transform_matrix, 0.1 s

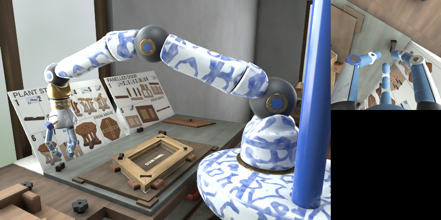R 631 235 874, -1 0 -100, 100 6 -1, 26, tips 0 -21 147, 18 11 147, -18 11 147. Base. Camera -128 702 1209, 59 -78 -23, -80 -60 -1
matrix: -0.058 0.998 -0.011 0.631 0.998 0.058 -0.004 0.235 -0.003 -0.012 -1.000 0.874; gripper: 0.026; thumb: 0.000 -0.021 0.147; index: 0.018 0.011 0.147; middle: -0.018 0.011 0.147
base: 0.000 0.000 0.000

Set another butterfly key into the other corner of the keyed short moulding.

matrix: -0.046 0.999 -0.001 0.645 0.999 0.046 0.002 0.246 0.002 -0.001 -1.000 0.866; middle: -0.017 0.010 0.147
